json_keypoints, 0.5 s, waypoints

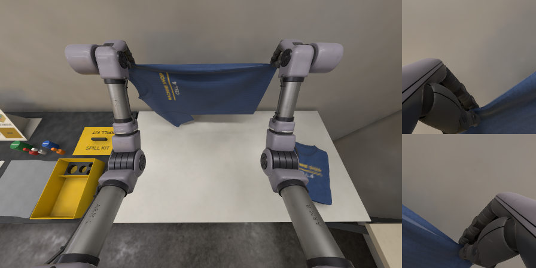R 751 -309 517, 42 1 -91, 91 1 42, 0, tips 13 38 125, 21 52 126, 5 53 126, -11 48 122, -28 48 110. L 747 295 517, 42 0 -91, -91 -1 -42, 0, tips 14 -36 125, 21 -51 126, 5 -51 126, -11 -48 122, -28 -49 110. Base. Head 0 63. Camera 223 0 885, 45 0 -89, 0 -100 0
{"right": {"points": [701.3, -309.3, 625.8, 742.4, -308.7, 512.6, 760.6, -308.5, 521.0], "thumb": [12.7, 37.8, 124.9], "index": [20.8, 52.2, 126.1], "middle": [5.0, 52.5, 126.3], "ring": [-10.8, 47.7, 121.9], "little": [-28.3, 48.1, 109.6]}, "left": {"points": [696.1, 294.9, 625.6, 737.5, 294.8, 512.5, 755.6, 294.9, 520.9], "thumb": [14.3, -36.3, 124.9], "index": [20.7, -50.8, 125.8], "middle": [5.0, -51.3, 126.4], "ring": [-10.8, -47.7, 122.1], "little": [-28.4, -48.8, 109.6]}, "base": [0.0, 0.0, 0.000], "head": [0.002, 1.101]}

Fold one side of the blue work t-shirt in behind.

{"right": {"points": [701.2, -309.4, 631.9, 742.3, -308.8, 518.8, 760.5, -308.6, 527.1], "thumb": [21.3, 82.5, 98.8], "index": [18.8, 25.4, 111.9], "middle": [5.0, 37.4, 117.9], "ring": [-11.2, 46.5, 121.2], "little": [-28.5, 48.5, 109.6]}, "left": {"points": [695.9, 295.6, 632.6, 737.4, 295.7, 519.5, 755.5, 295.8, 527.9], "thumb": [21.4, -80.8, 99.3], "index": [18.7, -24.5, 111.5], "middle": [5.0, -37.8, 118.9], "ring": [-10.3, -47.5, 122.0], "little": [-28.9, -49.6, 109.6]}, "base": [-0.1, 0.3, 0.000], "head": [0.001, 1.101]}
